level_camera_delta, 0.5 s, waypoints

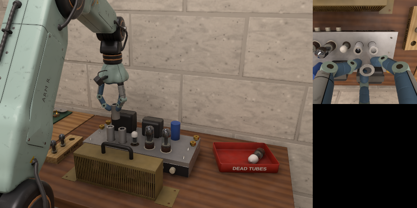R -134 341 842, 1 100 1, -63 0 77, 18, tips 0 -15 144, 17 10 146, -15 7 145. Base. Camera 1408, 0 37 93, 100 0 0

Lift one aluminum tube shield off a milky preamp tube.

R426563527500500501518t500532476i456474456m543479457 B500500500
